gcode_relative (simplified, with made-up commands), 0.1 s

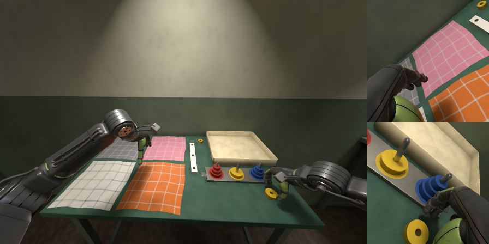R 460 -354 840, 0 0 -100, 100 1 0, 55, tips 15 12 124, 24 82 125, 6 82 125, -10 40 66, -22 39 60. L 534 189 952, 0 0 -100, -100 0 0, 96, tips 15 12 123, 21 -106 124, 4 -106 125, -13 -107 122, -28 -104 102. Base. Camera 114 3 1309, 90 4 -44, 4 -100 0

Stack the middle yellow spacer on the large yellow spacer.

T1 G91 G1 X0.0 Y0.5 Z-3.0 A0.6 B-0.4 C-0.5 S54.6
